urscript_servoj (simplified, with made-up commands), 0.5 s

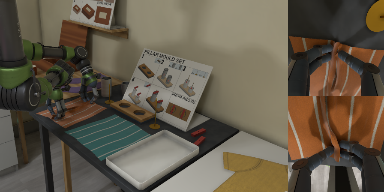R joints -28 -5 94 36 -72 112, 390 12 814, 0 -1 -100, 0 -100 1, 10, tips 0 -13 142, 12 15 144, -12 14 144. L joints -15 29 50 40 -72 94, 603 11 815, 0 2 -100, 0 -100 -2, 11, tips 0 12 142, 12 -15 144, -12 -17 144. Torso joints 714. Base. Camera -333 -910 1394, 78 50 -39, 55 -83 5
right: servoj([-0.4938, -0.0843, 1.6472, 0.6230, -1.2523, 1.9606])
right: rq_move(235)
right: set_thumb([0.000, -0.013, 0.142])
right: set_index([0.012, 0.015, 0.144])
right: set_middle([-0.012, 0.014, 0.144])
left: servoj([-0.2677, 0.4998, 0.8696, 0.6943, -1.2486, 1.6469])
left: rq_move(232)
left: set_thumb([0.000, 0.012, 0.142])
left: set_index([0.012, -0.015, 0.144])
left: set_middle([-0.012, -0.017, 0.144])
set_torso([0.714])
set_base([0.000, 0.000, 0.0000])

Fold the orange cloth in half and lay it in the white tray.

right: servoj([-0.4690, -0.0818, 1.6421, 0.6430, -1.3120, 1.8748])
right: rq_move(255)
right: set_thumb([0.000, -0.003, 0.139])
right: set_index([0.012, 0.005, 0.142])
right: set_middle([-0.012, 0.005, 0.142])
left: servoj([-0.2558, 0.4732, 0.9082, 0.6872, -1.2195, 1.7093])
left: rq_move(255)
left: set_thumb([0.000, 0.002, 0.139])
left: set_index([0.012, -0.006, 0.142])
left: set_middle([-0.012, -0.006, 0.142])
